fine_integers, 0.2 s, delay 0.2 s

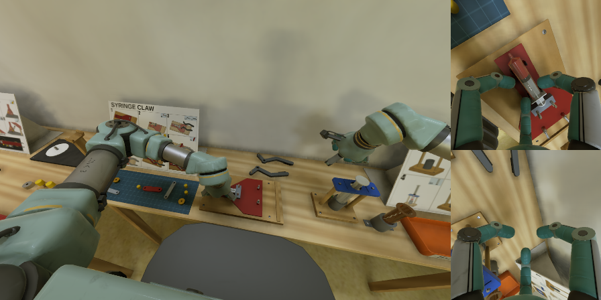R 549 -324 170, 43 -9 -90, 57 -75 35, 40, tips 0 -28 133, 24 14 132, -24 14 132. L 415 85 40, 32 -1 -95, 95 1 32, 40, tips 0 29 132, 24 -14 133, -24 -14 133. Base. Camera 106 13 581, 70 12 -71, 17 -98 0
54854,-32421,17029,26746,9797,5678,3984,0,-2832,13290,2401,1375,13248,-2416,1370,13218,41510,8549,3988,20277,20541,3259,3982,0,2862,13209,2359,-1405,13294,-2375,-1418,13309,0,0,0

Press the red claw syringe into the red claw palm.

54858,-32424,17027,26737,9796,5673,4013,0,-2859,13269,2435,1415,13235,-2446,1377,13231,42203,8764,4743,21495,22033,908,3983,0,2851,13209,2364,-1439,13301,-2436,-1466,13321,0,-3,1
